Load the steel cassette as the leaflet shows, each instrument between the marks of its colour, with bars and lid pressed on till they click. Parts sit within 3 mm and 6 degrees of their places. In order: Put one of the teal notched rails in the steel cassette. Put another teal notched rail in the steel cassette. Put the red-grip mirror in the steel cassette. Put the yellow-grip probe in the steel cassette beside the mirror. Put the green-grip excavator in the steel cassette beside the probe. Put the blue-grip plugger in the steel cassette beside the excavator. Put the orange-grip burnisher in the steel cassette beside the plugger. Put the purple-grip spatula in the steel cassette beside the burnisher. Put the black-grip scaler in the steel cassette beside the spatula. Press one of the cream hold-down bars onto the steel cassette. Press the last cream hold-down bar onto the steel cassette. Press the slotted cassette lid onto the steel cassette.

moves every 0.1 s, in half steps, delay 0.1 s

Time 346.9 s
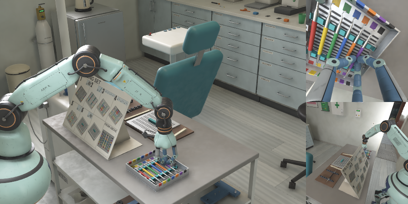C527 R505747607502600502580498560003t500489646i507505645m493506644e434633608

R500504500
R500504500
hold
hold
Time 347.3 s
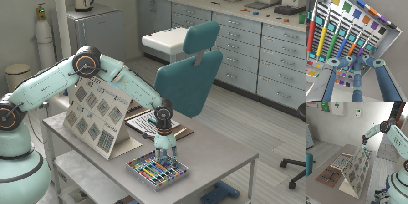C527 R505748606502600502580497560003t500489645i507505645m493506644e434634608

R500504500
hold
hold
hold
hold
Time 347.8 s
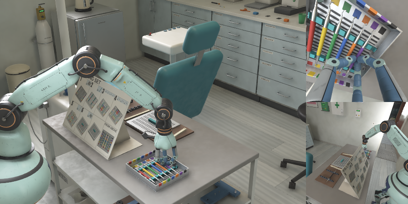C527 R505748606502600502580497560003t500490645i507505645m493506644e434634608

hold
Rt500504499i497497498m502497499
Rt500502499i499498499m501498499
Rt500498500i503500500m497500501
Rt500495501i506502502m494502502
Rt500495501i507503502m493502502
